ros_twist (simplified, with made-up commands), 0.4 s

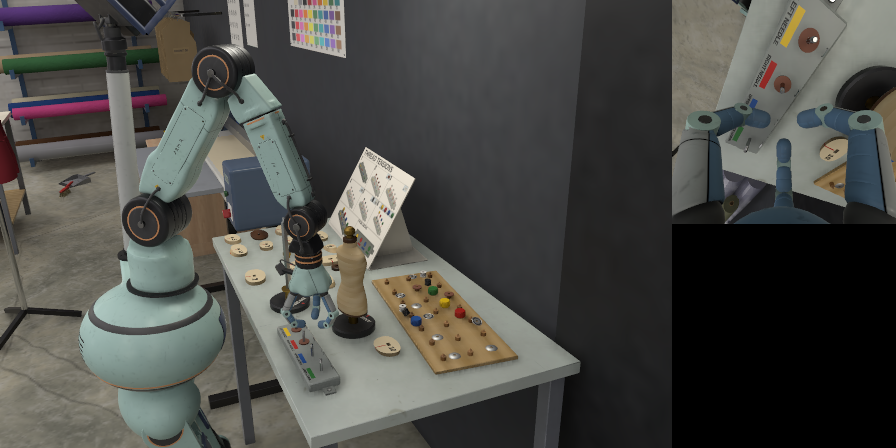R 280 -217 79, 0 0 -100, 100 0 0, 34, tips 0 -25 132, 21 12 133, -22 12 133. Base. Camera -77 -1394 782, 32 88 -35, 93 -35 -5

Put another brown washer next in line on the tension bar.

twist: {linear: {x: 0.133, y: -0.149, z: 0.064}, angular: {x: 0.01, y: 0.00, z: 0.24}}
gripper: {position: 0.034}
thumb: {thumb_x: 0.000, thumb_y: 0.000, thumb_z: 0.000}
index: {index_x: 0.000, index_y: 0.000, index_z: 0.000}
middle: {middle_x: 0.000, middle_y: 0.000, middle_z: 0.000}
cmd_vel: {linear: {x: 0.000, y: 0.000}, angular: {z: 0.000}}
